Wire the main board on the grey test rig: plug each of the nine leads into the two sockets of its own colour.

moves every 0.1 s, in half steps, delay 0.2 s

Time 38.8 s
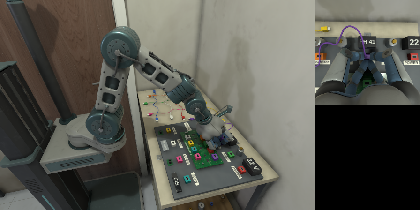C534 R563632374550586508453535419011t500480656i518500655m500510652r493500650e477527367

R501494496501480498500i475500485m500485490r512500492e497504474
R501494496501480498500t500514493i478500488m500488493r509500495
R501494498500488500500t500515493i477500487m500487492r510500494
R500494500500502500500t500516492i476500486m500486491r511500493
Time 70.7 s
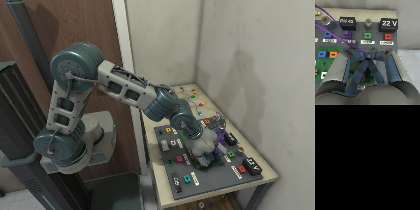C534 R549627352551585513458537417011t500481656i520500656m500511652r492500652e456531344

R498510499t500515493i475500486m500485491r514500491
R500512500t500517491i472500483m500482488r517500488
R498514499i471500482m500481487r518500487
R498516499
R496518499t500517491
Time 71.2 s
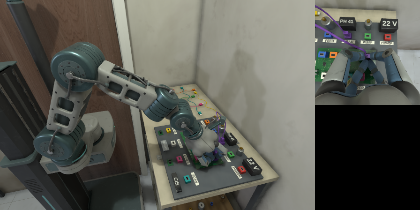C534 R549627353551585513459537417010t500481655i520500656m500510652r493500652e456532344

R496520499
hold
R496518499500500506500
hold
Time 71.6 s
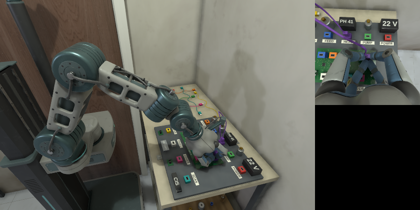C534 R550627353551585513459537417010t500481655i520500656m500510652r493500651e456532343

hold
hold
hold
R494520500t500523486i463500473m500473479r526500479
R492522500t500525485i461500471m500471477r527500477
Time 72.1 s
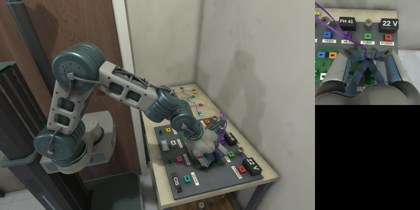C534 R550627353551585513459537417010t500481655i519500656m500510652r493500651e457532343

Rt500525484r528500477
R494524498r527500477
hold
hold
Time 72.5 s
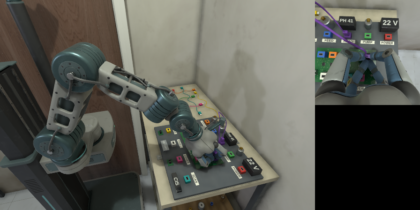C534 R549628353551585513459537417009t500482655i519500655m500510652r494500651e457532343

hold
hold
hold
R494510500499506504500t500523486i463500474m500473479r525500480
R496504501499512504500t500521489i467500478m500477483r521500484
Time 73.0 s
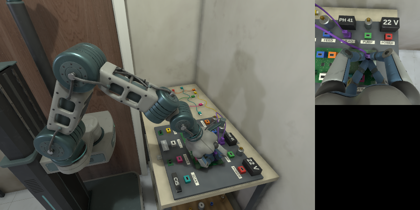C534 R549628353551585513459537417009t500482655i519500655m500510652r494500651e457532343

R496502501501512504500t500518490i469500480m500479485r519500486
R496498501501506504500t500517491i471500482m500481487r517500488
R499496498499492504500t500516492i472500483m500483489r516500489
R499494496499480502500t500515492i473500484m500484489r515500490
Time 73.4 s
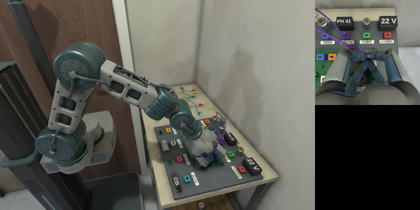C534 R549628353550586510453537420009t500482655i520500656m500510652r493500651e456531345

R499494496500480500500m500484490r514500491
R499496498500488500500t500515492i474500485m500485490
R498496499500500500500i475500485r513500491
R498494501500508500500t500515492i476500486m500485491
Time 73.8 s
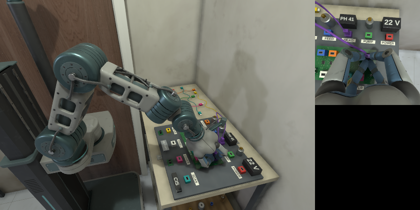C534 R549628352548586515462536415011t500481656i520500656m500511652r493500652e457532343

R498494501500508500500
R498496501501504498500
hold
hold
